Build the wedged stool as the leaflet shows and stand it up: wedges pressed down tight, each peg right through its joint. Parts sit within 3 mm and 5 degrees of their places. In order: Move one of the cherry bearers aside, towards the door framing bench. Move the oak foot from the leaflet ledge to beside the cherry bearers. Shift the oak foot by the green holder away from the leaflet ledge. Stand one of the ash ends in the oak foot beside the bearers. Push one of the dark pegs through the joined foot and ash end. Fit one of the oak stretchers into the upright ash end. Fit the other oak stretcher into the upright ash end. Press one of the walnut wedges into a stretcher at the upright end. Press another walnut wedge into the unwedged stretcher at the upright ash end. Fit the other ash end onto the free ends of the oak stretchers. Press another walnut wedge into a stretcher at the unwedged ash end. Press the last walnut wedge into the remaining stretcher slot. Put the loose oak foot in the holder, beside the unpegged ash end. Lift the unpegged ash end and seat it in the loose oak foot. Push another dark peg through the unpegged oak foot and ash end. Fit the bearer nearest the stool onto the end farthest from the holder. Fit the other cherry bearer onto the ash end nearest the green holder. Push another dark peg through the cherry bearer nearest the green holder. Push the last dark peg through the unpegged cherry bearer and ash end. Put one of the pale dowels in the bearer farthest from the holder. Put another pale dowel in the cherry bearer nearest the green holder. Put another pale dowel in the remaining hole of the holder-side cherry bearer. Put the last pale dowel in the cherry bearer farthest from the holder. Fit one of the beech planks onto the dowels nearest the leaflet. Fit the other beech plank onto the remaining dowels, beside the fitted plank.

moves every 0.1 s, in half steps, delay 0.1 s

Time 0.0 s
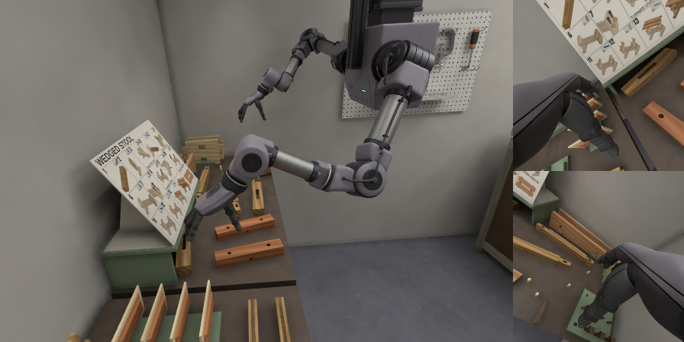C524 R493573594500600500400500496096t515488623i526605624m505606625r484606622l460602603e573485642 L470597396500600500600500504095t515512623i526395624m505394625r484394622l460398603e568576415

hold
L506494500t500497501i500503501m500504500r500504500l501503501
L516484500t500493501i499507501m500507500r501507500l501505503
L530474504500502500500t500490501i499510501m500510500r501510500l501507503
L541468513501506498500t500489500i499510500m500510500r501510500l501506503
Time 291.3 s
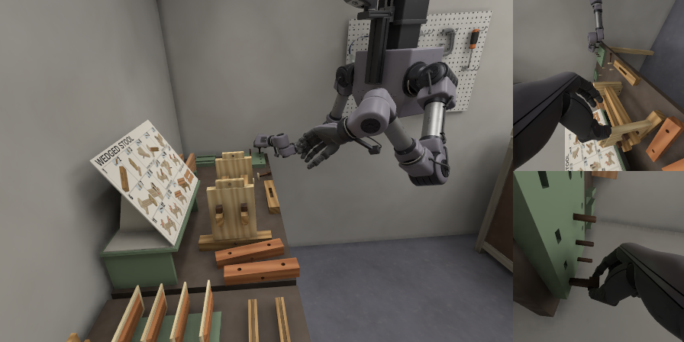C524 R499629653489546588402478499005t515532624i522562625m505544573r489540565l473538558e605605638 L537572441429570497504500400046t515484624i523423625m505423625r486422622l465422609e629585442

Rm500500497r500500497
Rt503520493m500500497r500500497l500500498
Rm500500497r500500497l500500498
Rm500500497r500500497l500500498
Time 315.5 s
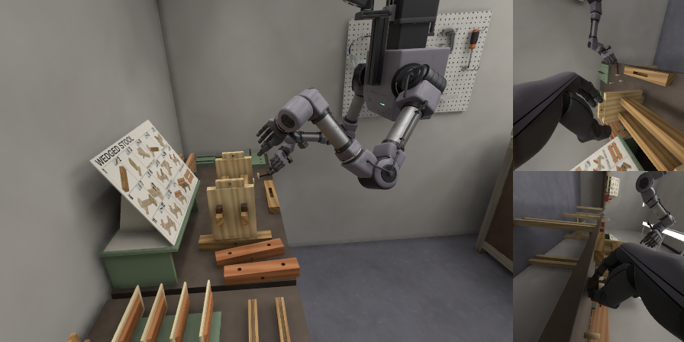C524 R512644584420550466526478406006t513530624i521558625m505543569r489540561l473538556e621608622 L504572471432570523468500405046t515484624i523423625m505423625r486422622l465422609e590585440

R500498500 L500498500
R500490500m500500497r500501497l500501498 L504488495
R500480500 L511472491
R500464500 L523448482502500501500
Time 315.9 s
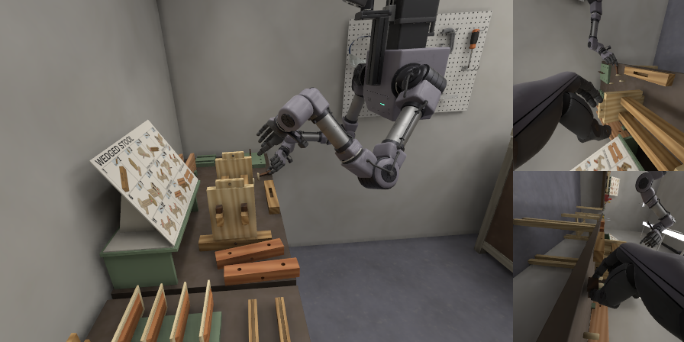C524 R512642584420550466526478406006t513530624i521558625m505544565r488541557l473538553e621608623 L505570471432570523468500405046t515484624i523423625m505423625r486422622l465422609e590583437

R500448503500500497500m500501498r500501499l500501498 L532426474
R500446506501502490500 L539420475
R501448514500504484500 L542424481500500500500
R502454523499508476500 L536442485
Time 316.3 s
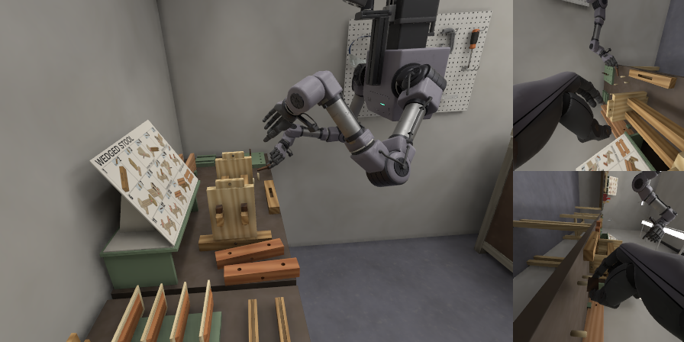C524 R512631585423554467524477406006t513530624i521558625m505544563r488542556l472540551e622606627 L512554466432570523469500405046t515484624i523423625m505423625r486422622l465422609e593573424

R503458531501512467500 L523464491498500499500
R503460534503514466500 L511484496
R504460532501516467500
R506460531501520467500
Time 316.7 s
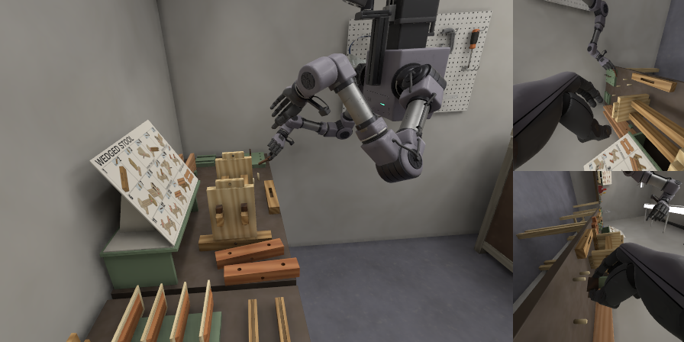C524 R513623593435571475509474404006t514530624i521558625m505545563r488542556l472540551e619602634 L517547464432570522469499405046t515484624i523423625m505423625r486422622l465422609e594569420

R506460531503522469500t505517495r500501500l500501499
R507458529500522472500
R507458529499524473500
R507458529502528473500 L500500500
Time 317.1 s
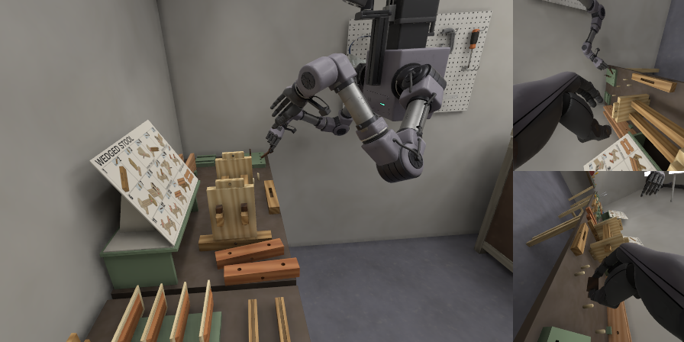C524 R515614599450585485487475404007t514530624i521558625m505545563r488543556l472540550e617598641 L517548464432570522469500405046t515484624i523423625m505423625r486422622l465422609e594569420

R507456526502530476500
R508456525500530479500
R508458525498532480500
R506460524497534482500
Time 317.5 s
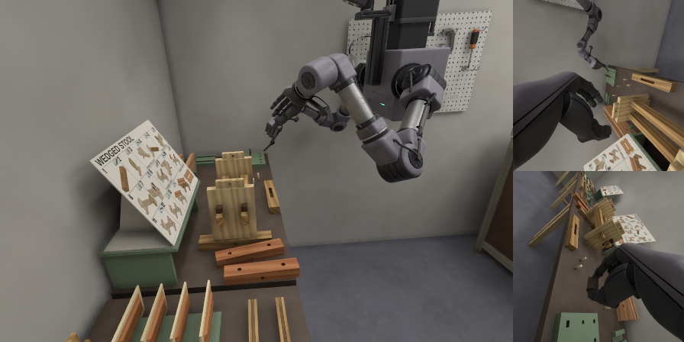C524 R518605606464593495462480410007t514530624i521558625m505545563r488543556l472541550e615594646 L517548464432570522469500405046t515484624i523423625m505423625r486422622l465422609e594569420

R503464521496534483500
R496476523496534483500
R490492528494534485500
R484504528493534486500
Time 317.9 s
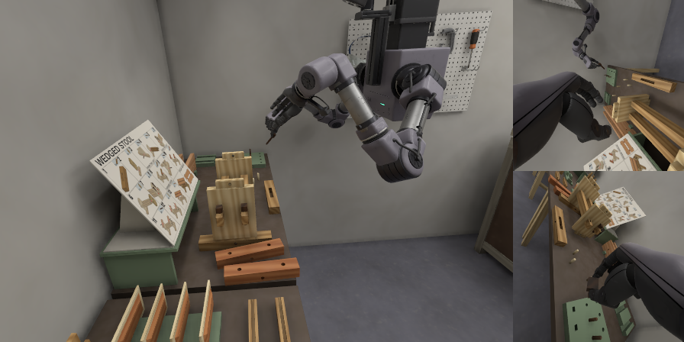C524 R518598611475597500437484424007t514530624i521558625m505545563r488543556l472541550e613592648 L517548464432570522469500405046t515484624i523423625m505423625r486422622l465422609e594569420

R483510530492534488500
R481512529492536488500
R483512527493534489500
R484512526493534489500
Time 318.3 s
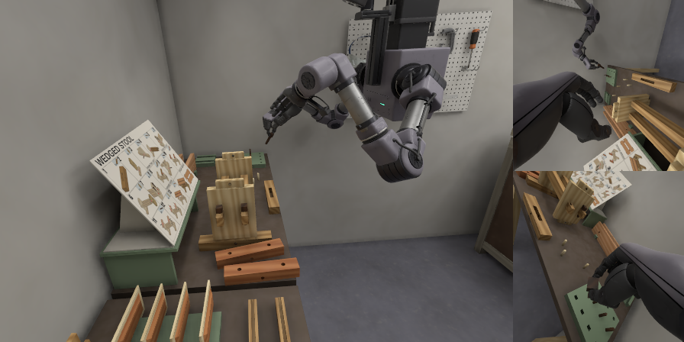C524 R514601618485599499418487444007t514530624i521558625m505545563r488543556l472541550e611593645 L517548464432570522469500405046t515484624i523423625m505423625r486422622l465422609e594569420

R485512527493534489500
R485510527492536491500
R485510527492536491500
R487512525492536491500
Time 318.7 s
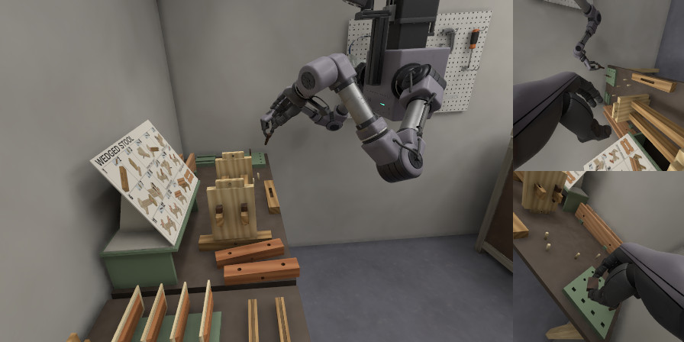C524 R511603624492600496406491468007t514530624i521558625m505545563r488543556l472541550e609595642 L517548464432570522469500405046t515484624i523423625m505423625r486422622l465422609e594569420

R488512524492534494500
R494506513495520496500
hold
R499500502
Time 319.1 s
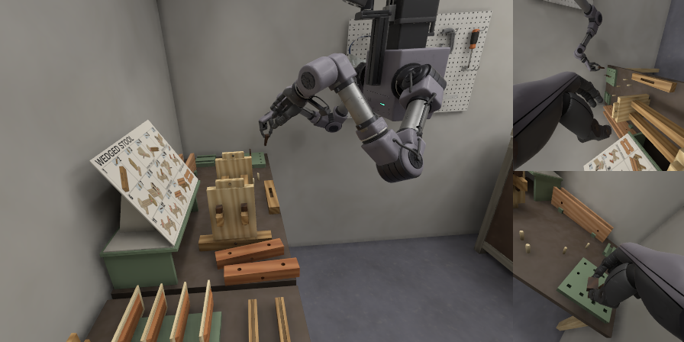C524 R510605627495600492401494488007t514530624i521558625m505545563r488543556l472541550e608596641 L517548464432570522469500405046t515484624i523423625m505423625r486422622l465422609e594569420

hold
R499500502500502500500
R495504509497516497500
R492510519492530494500
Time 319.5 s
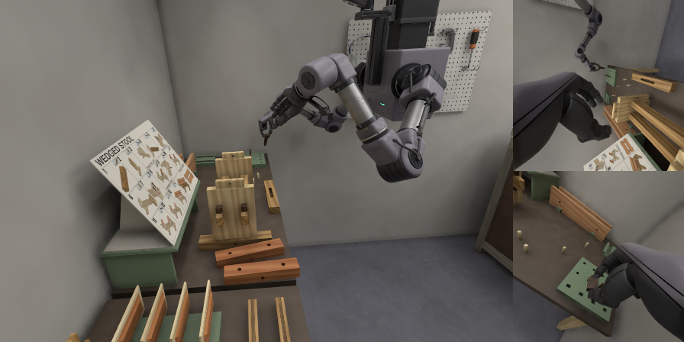C524 R509605628496600491400495493007t515530624i521558625m505545563r488543556l472541550e607596640 L517548464432570522469500405046t515484624i523423625m505423625r486422622l465422609e594569420

R488512524491536492500
R488510524492536494500
R489512522492536494500
R492512522493536496500
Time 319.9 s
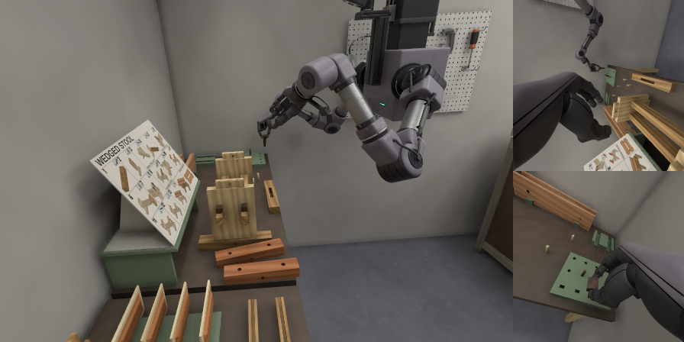C524 R507608633498599485402501520007t515530624i521558625m505545563r488543556l472541550e605597637 L517548464432570522469500405046t515484624i523423625m505423625r486422622l465422609e594569420

R492510522493536496500
R492510522493538496500
R490510521493538496500
R493510520494536498500
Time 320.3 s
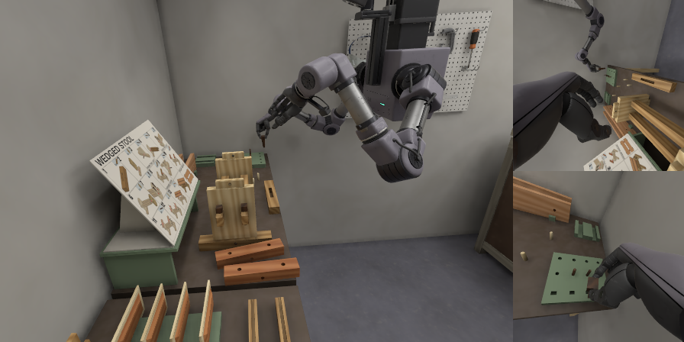C524 R505610638495598479412506547007t515530624i521558625m505545563r488543556l472541550e602598633 L517548464432570522469500405046t515484624i523423625m505423625r486422622l465422609e594569420

R495510519496536499500
R495510519494538498500
R495510519493538499500
R495508519494536500500
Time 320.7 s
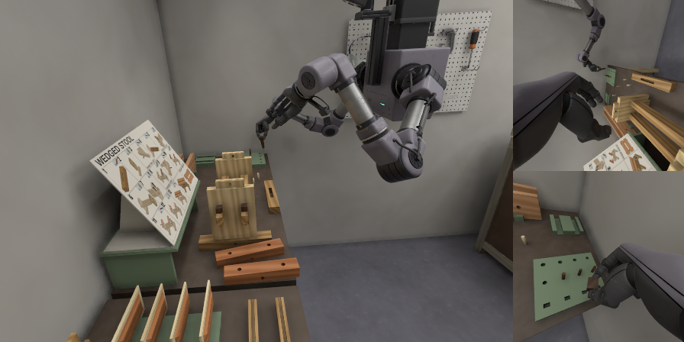C524 R503612642490597476429510570007t515530624i521558625m505545563r488543556l472541550e600599630 L517548464432570522469500405046t515484624i523423625m505423625r486422622l465422609e594569420

R496508517497536500500
R496508517497538500500
R497508516497538503500
R497508516497538503500
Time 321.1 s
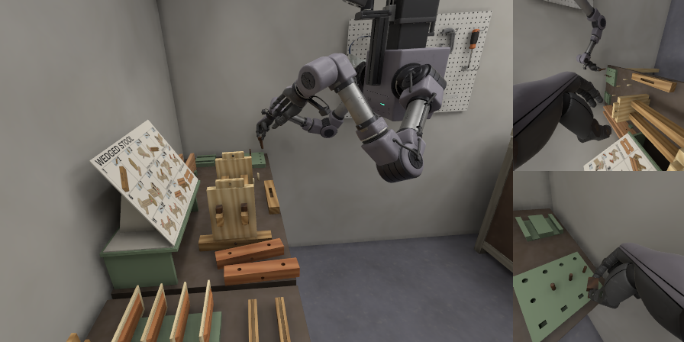C524 R502614646482596478451511587007t515530624i521558625m505545563r488543556l472541550e598599626 L517548464432570522469500405046t515484624i523423625m505423625r486422622l465422609e594569420

R498508514497536503500t505518495
R500506516499536504500
R500506516499536504500
R498504514499538504500
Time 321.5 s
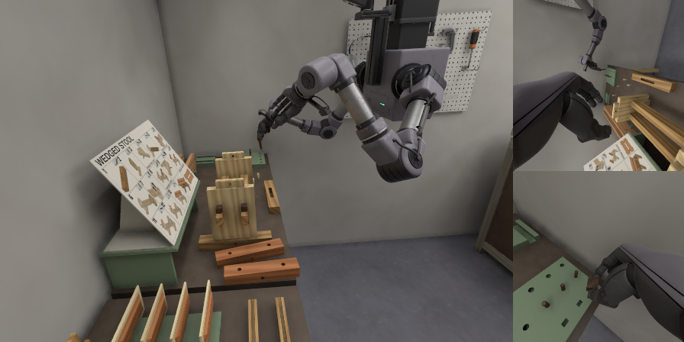C524 R502616650473595482477512597006t516530624i521559626m505545563r488543556l472541550e595600622 L517548464432570522469500405046t515484624i523423625m505423625r486422622l465422609e594569420

R500502513502538504500
R503502513503538505500
R504502511502536507500
R502502510504536508500
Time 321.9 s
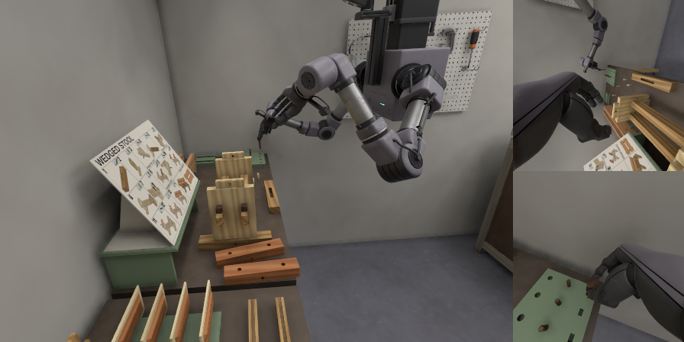C524 R502616653465593492505511599006t516530624i521559626m505545563r488543556l472541550e592600618 L517548464432570522469500405046t515484624i523423625m505423625r486422622l465422609e594569420

R501512508505530507500
R502524507503524505500
R502528504502516504500
R502526501
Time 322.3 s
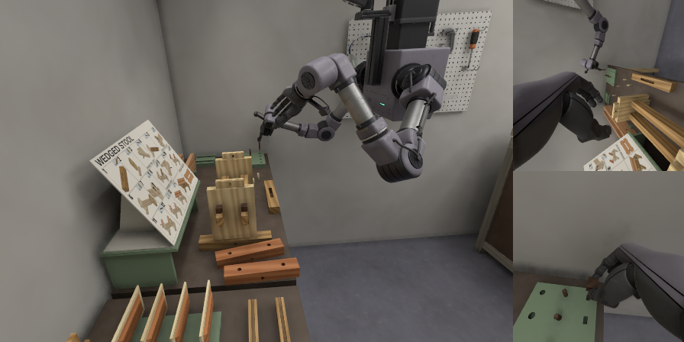C524 R502620655460592501523509597006t516530624i521559626m505545563r488543556l472541550e591600615 L517548464432570522469500405046t515484624i523423625m505423625r486422622l465422609e594569420

R500516500500502500500
hold
hold
hold
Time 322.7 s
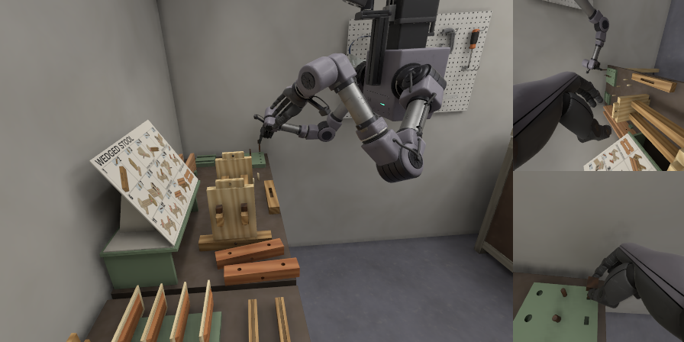C524 R502622655460592501524509597006t516530624i521559626m505545563r488543556l472541550e592600615 L517548464432570522469500405046t515484624i523423625m505423625r486422622l465422609e594569420

hold
hold
hold
R499500502
Rt503517494
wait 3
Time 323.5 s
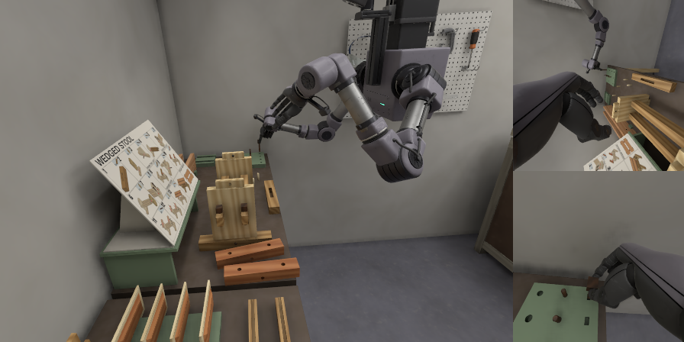C524 R502622655460592501524509597006t515530624i521559626m505545563r488543556l472541550e591600615 L517548464432570522469500405046t515484624i523423625m505423625r486422622l465422609e594569420

R500502500503496500500
R501506498504494501500
R501508498504494501500
R500506497504494501500
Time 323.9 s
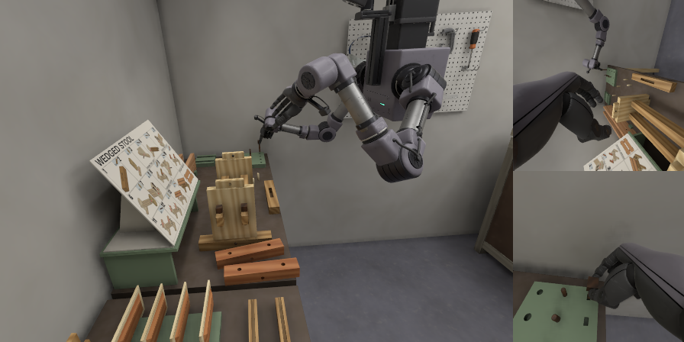C524 R502623655460592502521507598006t515530624i521559626m505545563r488543556l472541550e593601614 L517548464432570522469500405046t515484624i523423625m505423625r486422622l465422609e594569420

R498506499503494500500
R501506498503496500500
R500504500503496500500
R500504500
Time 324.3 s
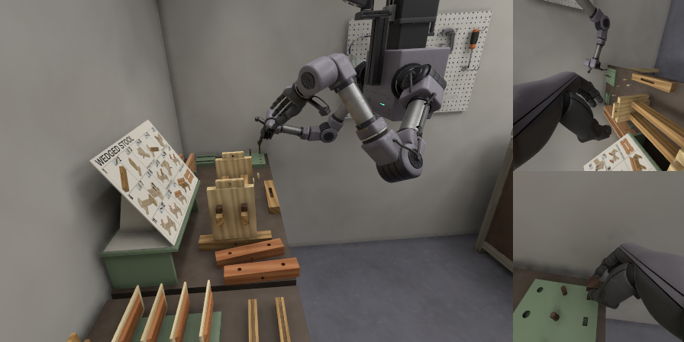C524 R502624655460592503517504598006t515530624i521559626m505545563r488543556l472541550e594602614 L517548464432570522469500405046t515484624i523423625m505423625r486422622l465422609e594569420

R500504500
R500506500
R500508500
R500510500
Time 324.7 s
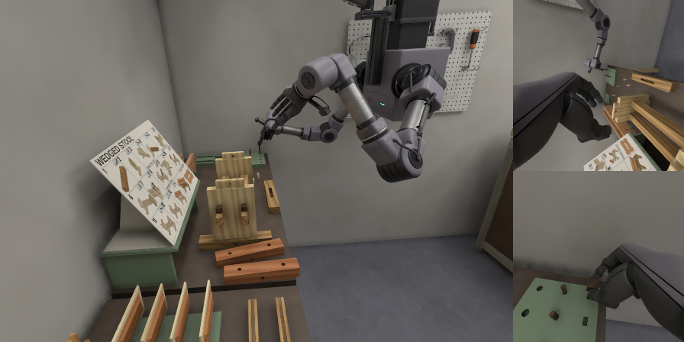C524 R502625655460592503517504598006t515530624i521559626m505545563r488543556l472541550e595602614 L517548464432570522469500405046t515484624i523423625m505423625r486422622l465422609e594569420

R500510500
R500512500
R500512500
R500510500
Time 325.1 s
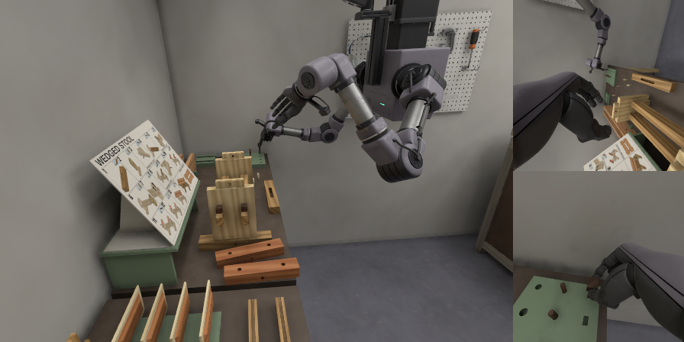C524 R502628655460592503517504598006t515530624i521559626m505545563r488543556l472541550e595603614 L517548464432570522469500405046t515484624i523423625m505423625r486422622l465422609e594569420

R500510500
R500510500
R500510500
R500508500
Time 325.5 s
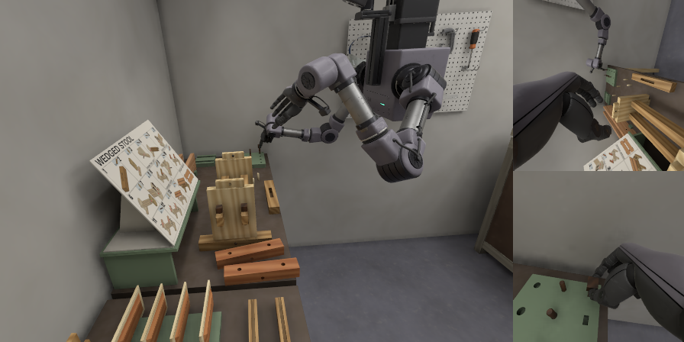C524 R502630655460592503517504598006t515530624i521559626m505545563r488543556l472541550e595603613 L517548464432570522469500405046t515484624i523423625m505423625r486422622l465422609e594569420

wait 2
Rt502513496i499487495
Rt501504499i500496499
Rt500499500i500501500
hold
Ri500501500
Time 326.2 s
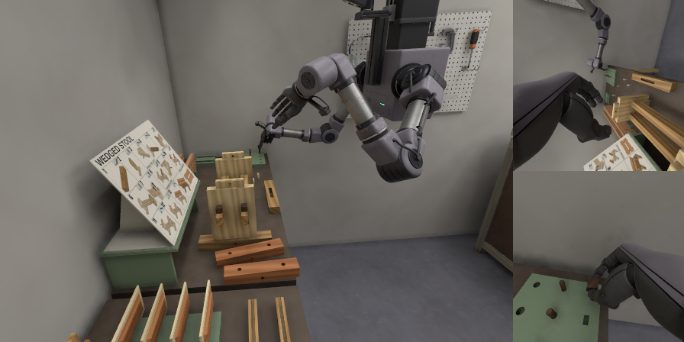C524 R502630655460592503517504598009t515528624i522560626m505545563r488543556l472541550e596603613 L517548464432570522469500405046t515484624i523423625m505423625r486422622l465422609e594569420

Rt500499500
Rt500497500i500503500
Rt501493500i501508499m500499503r500499503l500499503
Rm500500506r500498506l500499504
Rt500498500m500500506r500497507l500499504
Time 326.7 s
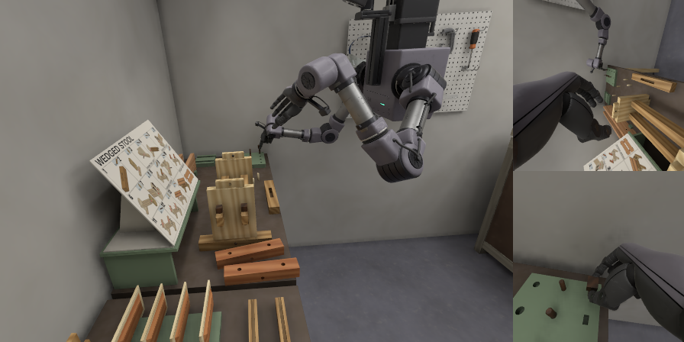C524 R502631655460592503517504598016t515524624i522566625m505544565r488542558l472540552e596603613 L517548464432570522469500405046t515484624i523423625m505423625r486422622l465422609e594569420

Rm500500506r500498506l500499505
Rt499502501m500499505r500499504
Rm500500504l500499504
Rl500499502
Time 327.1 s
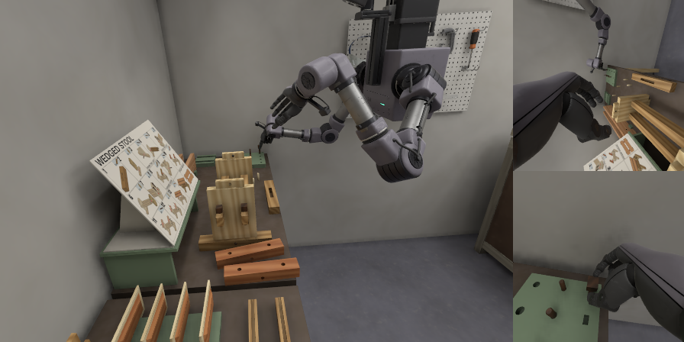C524 R502631655460592503517504598018t515523624i522569625m505543573r489540565l473539558e596603613 L517548464432570522469500405046t515484624i523423625m505423625r486422622l465422609e594569420

Rt500501500m500500501r500500501
R501498498t500498500i500502501
R506490500t500496500i500504501
R508480499i500503500
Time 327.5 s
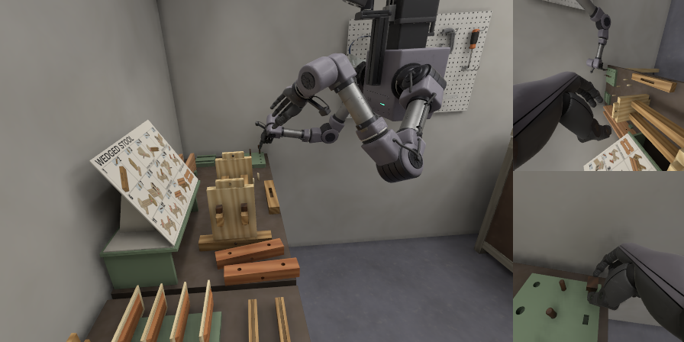C524 R502630655460592503517504598020t515522625i523571626m505543574r489540566l473538559e596603613 L517548464432570522469500405046t515484624i523423625m505423625r486422622l465422609e594569420

R514462499
R520452498504496498500
R515456497507490495500
R508468494509484492500
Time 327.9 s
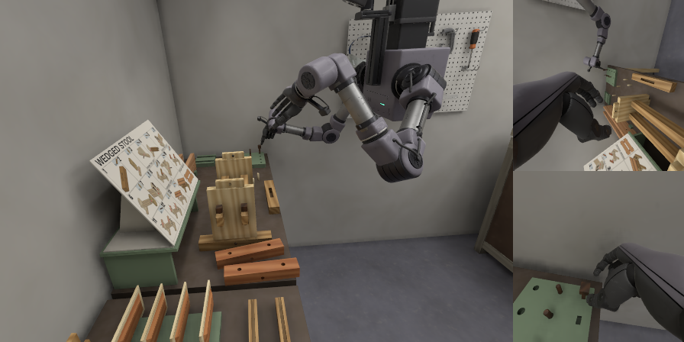C524 R506621654461592504513501599023t515520625i523572625m505543574r489540566l473538559e598603615 L517548464432570522469500405046t515484624i523423625m505423625r486422622l465422609e594569420

R498480493512476489500
R494492492513470487500
R494496492514470486500
R495496493517470486500
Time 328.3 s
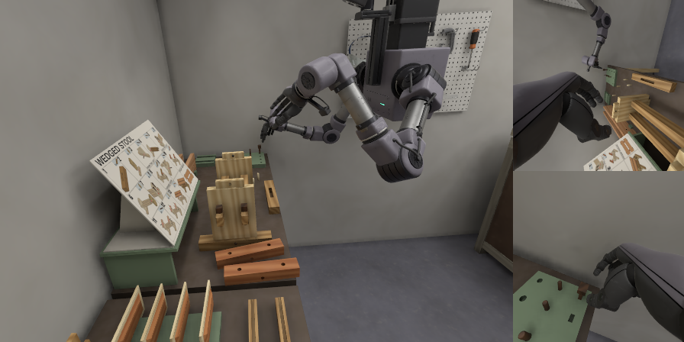C524 R505618653469595506492491599023t515520625i523572625m505543574r489540566l473538559e598604614 L517548464432570522469500405046t515484624i523423625m505423625r486422622l465422609e594569420

R494494492517470486500
R495494493517472486500
R495494493519472487500
R495494493519472487500
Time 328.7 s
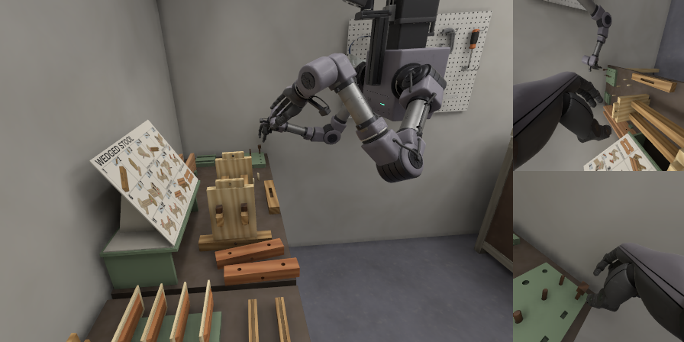C524 R504617651478597513469480593023t515520625i523572625m505543574r489540566l473538559e599605613 L517548464432570522469500405046t515484624i523423625m505423625r486422622l465422609e594569420

R497494495519472487500
R495492496520472485500
R495492496520474485500
R495492493520476485500
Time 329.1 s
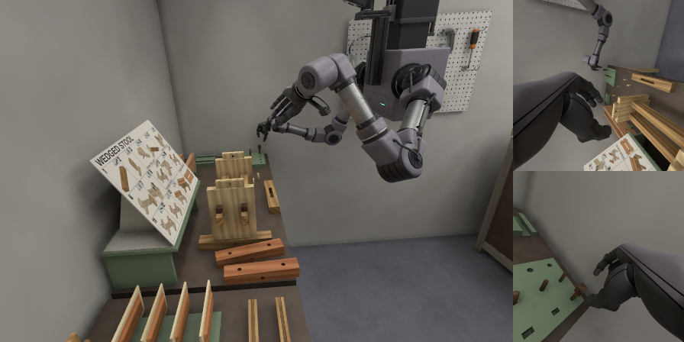C524 R504615651485596524448471580023t515520625i523572625m505543574r489540566l473538559e600605611 L517548464432570522469500405046t515484624i523423625m505423625r486422622l465422609e594569420

R497492495522474487500
R497492497523474485500
R497492497523476485500
R495490496523478485500
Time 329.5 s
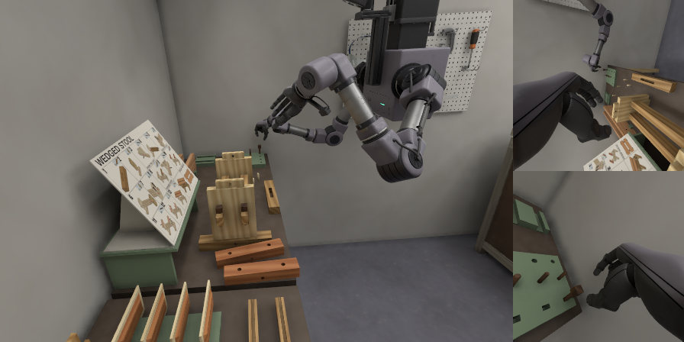C524 R503613650490592538430466563023t515520625i523572625m505543574r489540566l473538559e601606610 L517548464432570522469500405046t515484624i523423625m505423625r486422622l465422609e594569420

R497490497523476485500
R497492497523476485500
R497498495526478485500
R496506489526478485500
